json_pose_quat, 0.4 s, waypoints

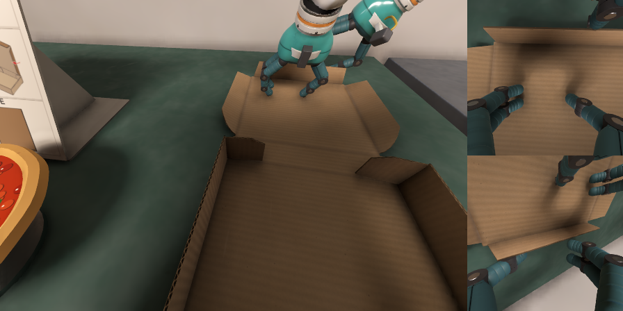R 639 -229 54, 34 45 -83, 4 87 49, 59, tips 0 -36 140, 12 40 142, -12 40 142. L 560 -130 18, 35 -3 -94, -20 -98 -4, 63, tips 0 40 141, 12 -40 142, -12 -41 141. Base. Head 0 50. Camera 184 1 217, 64 0 -76, 0 -100 0
{"right": {"position": [0.639, -0.229, 0.054], "rotation": [0.162, 0.064, 0.953, 0.247], "gripper": 0.059, "thumb": [0.000, -0.036, 0.140], "index": [0.012, 0.040, 0.142], "middle": [-0.012, 0.040, 0.142]}, "left": {"position": [0.560, -0.130, 0.018], "rotation": [0.002, -0.979, 0.104, -0.177], "gripper": 0.063, "thumb": [0.000, 0.040, 0.141], "index": [0.012, -0.040, 0.142], "middle": [-0.012, -0.041, 0.141]}, "base": [0.000, 0.000, 0.000], "head": [0.000, 0.871]}

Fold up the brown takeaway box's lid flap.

{"right": {"position": [0.632, -0.204, 0.053], "rotation": [0.158, 0.074, 0.962, 0.208], "gripper": 0.058, "index": [0.012, 0.041, 0.142]}, "left": {"position": [0.557, -0.132, 0.008], "rotation": [0.001, -0.979, 0.106, -0.175], "gripper": 0.072, "thumb": [0.000, 0.050, 0.142], "middle": [-0.012, -0.040, 0.143]}, "base": [0.000, 0.000, -0.001]}
